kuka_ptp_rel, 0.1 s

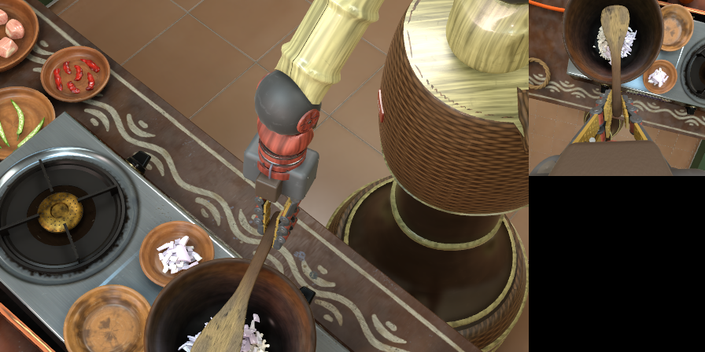R joints -41 15 12 113 5 33 -25, 425 357 1044, 5 11 -99, 88 -48 -1, 18. Torso joints 286. Camera 475 956 2205, -3 -51 -86, -100 5 1

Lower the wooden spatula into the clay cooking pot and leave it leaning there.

PTP_REL {A1 -0.25, A2 0.37, A3 0.45, A4 0.14, A5 0.06, A6 -0.95, A7 0.16}
GRIP(0.0)
